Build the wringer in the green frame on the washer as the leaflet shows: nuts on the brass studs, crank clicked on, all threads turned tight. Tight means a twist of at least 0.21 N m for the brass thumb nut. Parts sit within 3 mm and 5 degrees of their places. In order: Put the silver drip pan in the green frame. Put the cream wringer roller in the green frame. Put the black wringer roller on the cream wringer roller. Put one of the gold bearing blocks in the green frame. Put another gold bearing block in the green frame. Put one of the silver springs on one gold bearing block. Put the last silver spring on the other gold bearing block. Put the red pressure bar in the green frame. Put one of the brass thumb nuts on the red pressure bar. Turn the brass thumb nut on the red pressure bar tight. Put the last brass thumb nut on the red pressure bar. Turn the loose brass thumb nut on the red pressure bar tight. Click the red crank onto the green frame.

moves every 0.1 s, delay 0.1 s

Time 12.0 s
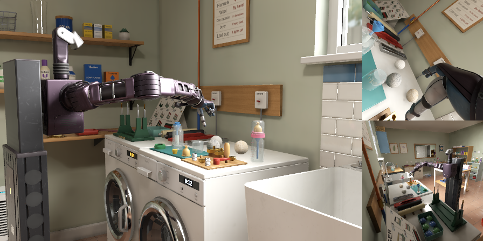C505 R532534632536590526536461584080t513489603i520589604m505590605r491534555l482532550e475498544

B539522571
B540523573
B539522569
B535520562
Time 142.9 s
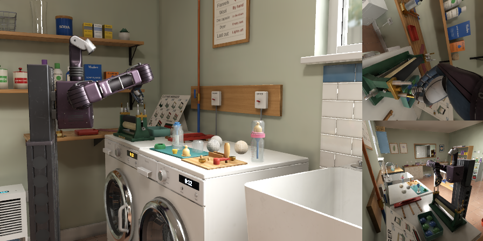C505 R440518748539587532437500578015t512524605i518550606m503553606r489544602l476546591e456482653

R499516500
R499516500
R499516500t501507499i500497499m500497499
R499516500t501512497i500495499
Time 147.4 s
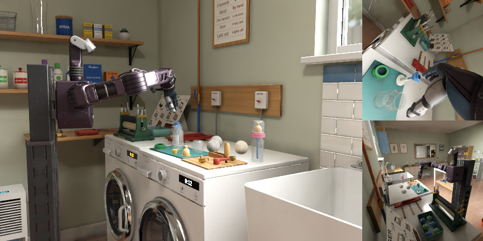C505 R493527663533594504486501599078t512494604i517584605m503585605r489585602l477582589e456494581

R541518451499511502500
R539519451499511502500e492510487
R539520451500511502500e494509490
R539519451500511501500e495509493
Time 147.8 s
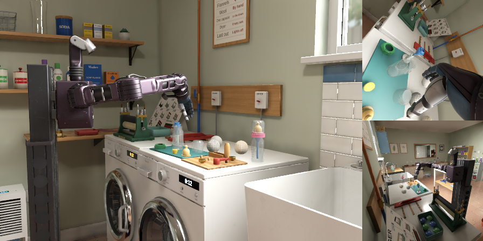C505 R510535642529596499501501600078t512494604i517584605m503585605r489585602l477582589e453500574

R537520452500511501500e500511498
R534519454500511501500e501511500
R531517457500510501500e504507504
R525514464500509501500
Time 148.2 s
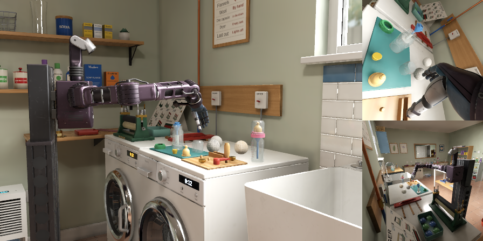C505 R525543622527596496516500599078t512494604i517584605m503585605r489585602l477582589e452504572

R519511472500507501500
R512506482499504500500
R507503489499503500500
R502501496
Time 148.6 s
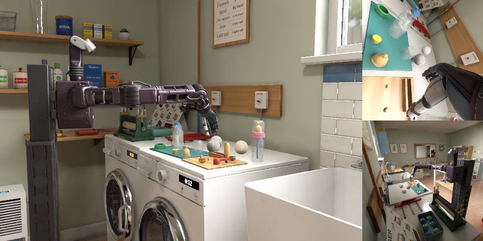C505 R532548611525597494524500597078t512494604i517584605m503585605r489585602l477582589e454506575

hold
hold
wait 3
R499498501
hold
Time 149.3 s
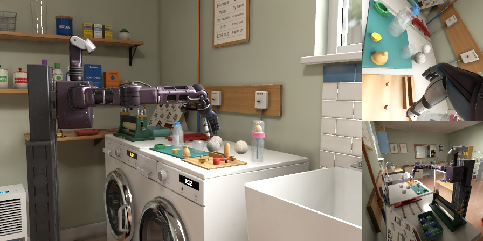C505 R533548610524597493525500597078t512494604i517584605m503585605r489585602l477582589e454506575

R499499502
hold
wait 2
B500500503
B500500510
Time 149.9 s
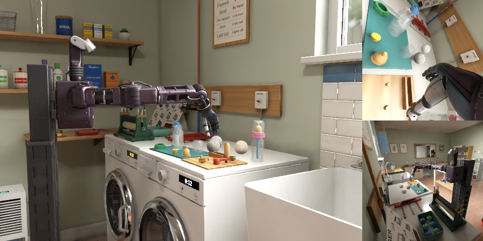C505 R533548611524597493525500597078t512494604i517584605m503585605r489585602l477582589e454506575

B500500522
R499499501 B500500534
B500501544
B500501554
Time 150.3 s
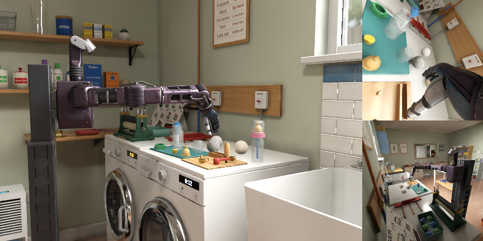C505 R535548621525597495519500598078t512494604i517584605m503585605r489585602l477582589e459506581

B500500563
B500500569
B500501575
B500501578
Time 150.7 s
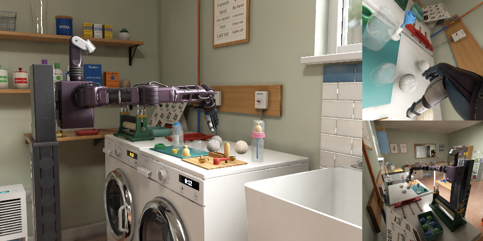C505 R538548652525597499501500600078t512494604i517584605m503585605r489585602l477582589e470506599

B500500580
B500500580
B500501579
B500501575
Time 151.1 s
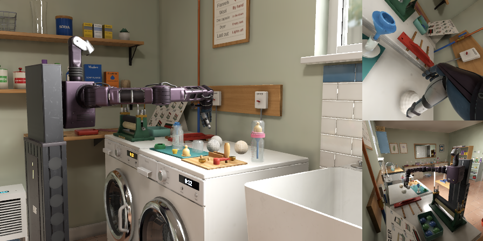C505 R534548693525597505478501598078t512494604i517584605m503585605r489585602l477582589e480506626

B499501570
B499500563
B500500554
B500500544
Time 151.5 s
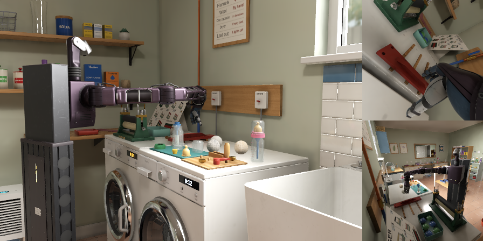C505 R521548728523597510458501591078t512494604i517584605m503585605r489585602l477582589e483506651

B500501533
B500500523
B500500511
hold
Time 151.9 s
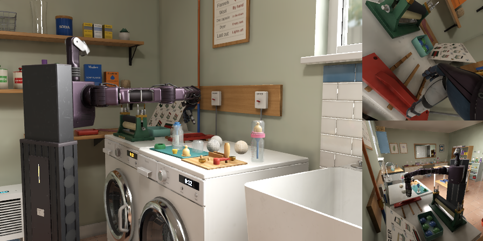C505 R513548744522597512449501586078t512494604i517584605m503585605r489585602l477582589e483506664

hold
hold
hold
R501511499
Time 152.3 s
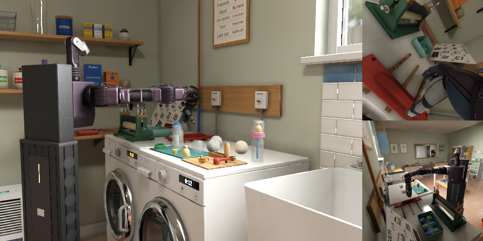C505 R513548745522597513449500586078t512494604i517584605m503585605r489585602l477582589e483506664

R503524497
R504533496
R504535496
R504532498
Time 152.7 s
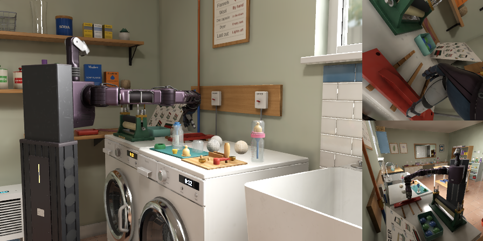C505 R514556744522597513449501586078t512494604i517584605m503585605r489585602l477582589e482510664

R505528500
R504523501
R503519502
R501510501
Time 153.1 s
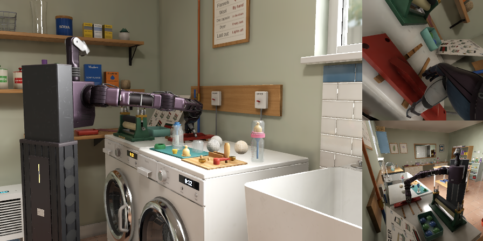C505 R516568744522597513449500586078t512494604i517584605m503585605r489585602l477582589e481516667

hold
R499499500
hold
hold
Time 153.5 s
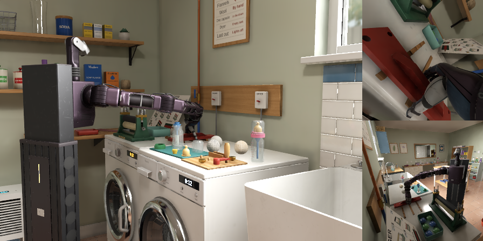C505 R517571744522597513449500586078t512494604i517584605m503585605r489585602l477582589e481518669

hold
hold
Rt500512500i500487500m500488500r500488500l500490503
Rl500488503
Rt500511500i500488500m500488500r500489500l500487502
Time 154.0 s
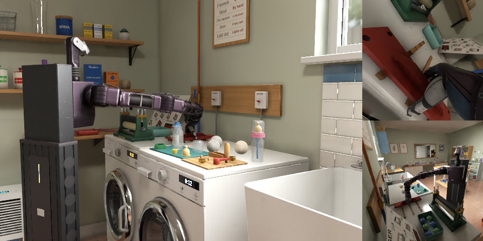C505 R517571744522597513449500586066t512499605i517578606m503579605r489579602l477576591e481518669

Rt500509499i501493500m500488500r500489500l499491499
Rt501500500i500499500m500494500l499498498
Rt501520498i500490499m500496499r500498500l499504499
Rt503542490i499481497m500493498r501497499l500505500
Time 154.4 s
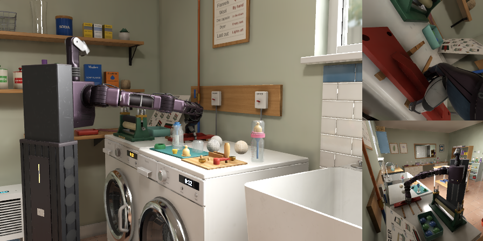C505 R517571744522597513449500586056t513502604i518572605m503571606r489570603l477565592e481518669

Rt505555480i500473495m500488497r501494499
hold
Rt505553479i500469493m501483497l500497500
hold
hold
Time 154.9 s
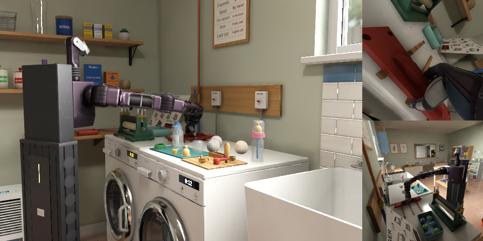C505 R517571744522597513449501586052t513507605i518572605m504572605r490572602l477567592e481518669

Rm500483496
R498498500
R498491500
R498482500501501500500
R496474500501503499500e504486491
R491470499501505499500e505484486
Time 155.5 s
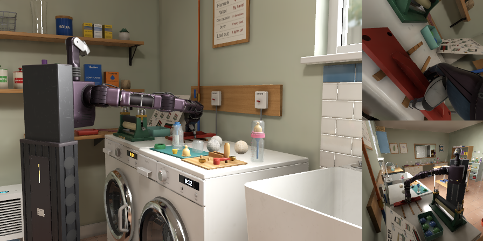C505 R517568744522597513450500586052t514507605i519572605m504572605r490572602l477566592e481517668

R483477501500507500500e504485484
R475487504500508500500e503490484
R476495505500507500500e502493489
R481496504e501495493
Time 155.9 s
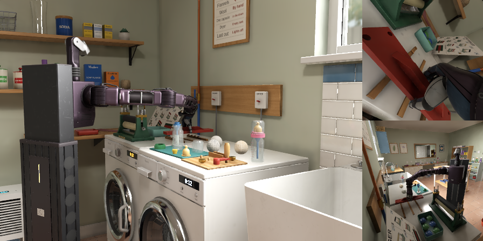C505 R510561745524597510458501591052t514507605i519572605m504572605r490572602l477566592e483511662

R489498502500502501500
hold
R498497499
hold
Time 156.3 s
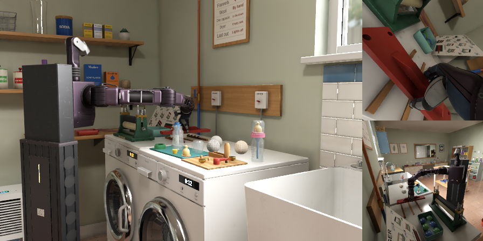C505 R507561746523597509461500592052t514507605i519572605m504572605r490572602l477566592e483510661

Rt503552478
hold
B500501499
B503508492
B509521478
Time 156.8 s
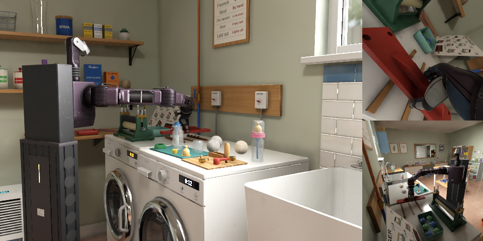C505 R507561746523597509461500592052t514507605i519572605m504572605r490572602l477566592e483510660

R497497501500500499500 B515535463
B520545452
B523551446
R498497500 B523550445
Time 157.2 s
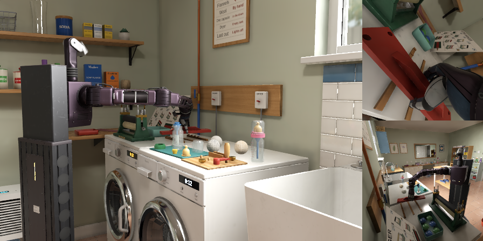C505 R507561743525597507470500595052t514507605i519572605m504572605r490572602l477566592e475510660

Rt502552478 B520546450
B515536461
B510523475
hold
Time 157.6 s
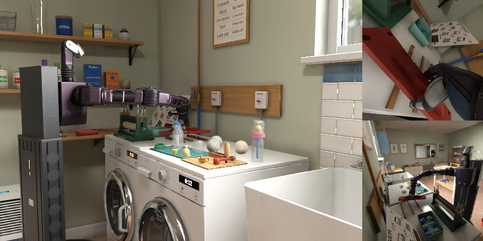C505 R505561739525597503484501599052t513507605i519572605m504572605r490572602l477566592e462510661

hold
hold
hold
hold
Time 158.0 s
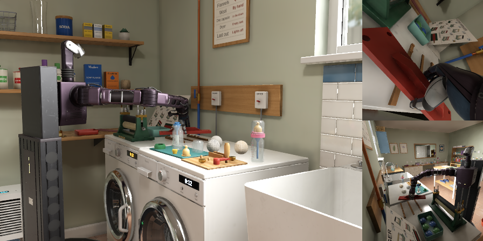C505 R506561737525597503486500599052t513507605i519572605m504572605r490572602l477566592e461510661

hold
hold
hold
R492489507500504500500
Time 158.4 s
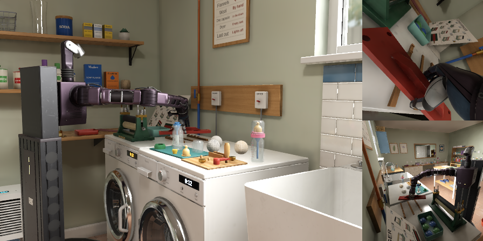C505 R506561738525597503486500599052t513507605i519572605m504572605r490572602l477566592e461510661

R485479516499508499500
R479466527497512499500
R477459534495514500500
R472453539494517500500
